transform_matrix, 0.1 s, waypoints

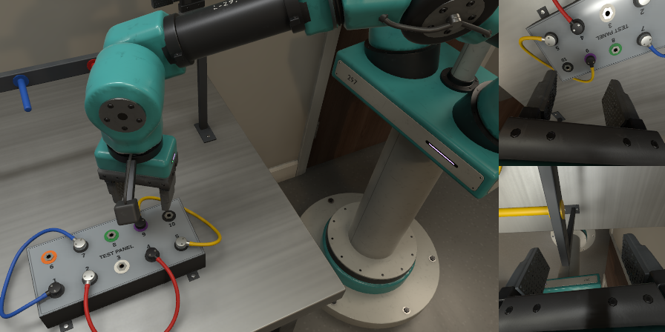R 595 -217 262, 0 0 -100, 0 -100 0, 94. L 776 13 147, 1 -1 -100, 75 -66 1, 60. Camera 898 411 679, -40 -51 -76, -83 55 6
right matrix: 1.000 0.000 0.000 0.595 0.000 -1.000 0.000 -0.217 0.000 0.000 -1.000 0.262; gripper: 0.094
left matrix: 0.657 0.754 0.007 0.776 0.754 -0.657 -0.007 0.013 -0.001 0.010 -1.000 0.147; gripper: 0.060

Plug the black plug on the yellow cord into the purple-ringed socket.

done
